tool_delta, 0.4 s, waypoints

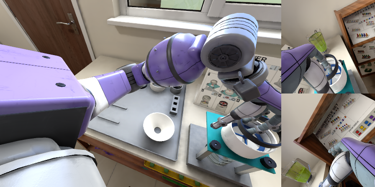R 330 403 -213, 61 0 79, 79 0 -61, 96, tips 15 -12 123, 21 106 124, 4 106 125, -13 107 122. L 260 254 124, 9 98 -16, -98 11 16, 92, tips 16 26 117, 21 -50 122, 6 -111 123, -13 -56 122. Base. Head 50 46. Camera 497, 0 72 69, 100 0 0

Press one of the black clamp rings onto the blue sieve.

R500500500t500500500i500500500m500500500r500500500 L497500508492506498501t500501500i500504498m496494498r500500500
